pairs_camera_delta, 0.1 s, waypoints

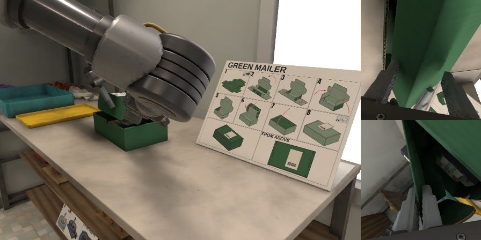R -141 -45 909, -23 2 97, -39 91 -11, 7. L -198 -68 937, 46 86 20, 72 -50 48, 60. Base. Camera 354, 0 -96 -29

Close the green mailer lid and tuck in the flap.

R: position x=-8 y=+17 z=-1 rotation rx=+5.4 ry=+1.3 rz=-6.2 grip=-7 | L: position x=+0 y=+22 z=+8 rotation rx=+0.3 ry=-0.2 rz=-0.5 grip=-3 | base forward=+0 left=+0 turn_left=+0.1
